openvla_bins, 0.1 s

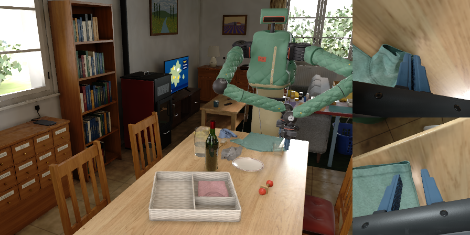R 795 141 2178, 0 95 30, 86 15 -49, 32. L 743 206 1982, -7 99 14, 28 16 -95, 2. Base. Camera 811, 0 -95 -30

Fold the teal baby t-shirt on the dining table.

128 131 129 128 128 128 74 128 128 128 128 128 128 0 128 128 128
